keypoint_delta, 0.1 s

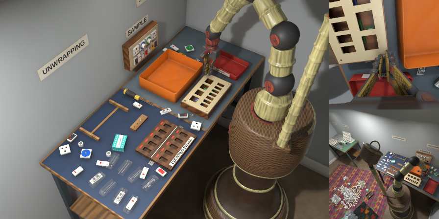R 251 1410 1539, 0 100 0, -77 0 64, 7. Base. Camera 1474, 0 75 66, 100 0 0

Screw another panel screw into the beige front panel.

R501500497486499498515499501 B500500500
